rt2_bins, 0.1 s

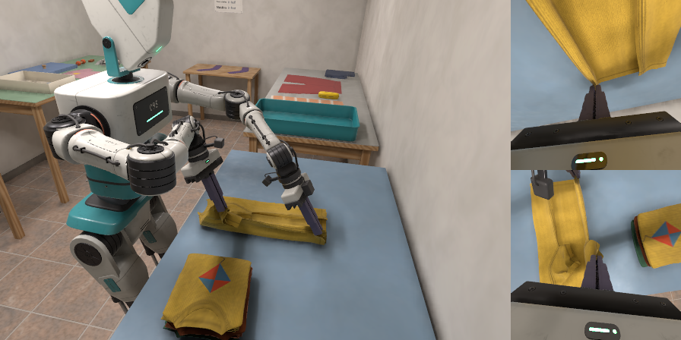R 381 -85 108, 40 -6 -91, -26 -96 -5, 3. L 676 -59 58, 52 -9 -85, 18 98 0, 2. Base. Camera 639 -863 691, -17 86 -49, 98 21 3

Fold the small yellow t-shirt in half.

0 129 133 131 128 125 142 255 128 131 129 128 128 128 255 128 128 128
